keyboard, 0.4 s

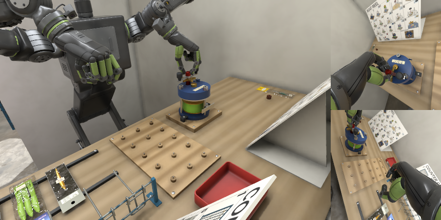R -173 175 454, 0 100 1, 99 0 -15, 13, tips 18 27 106, 18 67 108, 6 43 74, -10 40 66, -22 39 60. L 67 223 678, 1 100 0, -100 1 6, 14, tips 15 -32 125, 24 -61 125, 6 -61 126, -10 -40 66, -21 -39 60. Base. Camera 408, -3 49 87, 100 7 0

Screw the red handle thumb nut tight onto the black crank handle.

L> d2 e38 x14 thumb 1 -11 -4 index -1 4 -2 middle 0 5 -2 ring 0 0 -3 little 0 0 -3
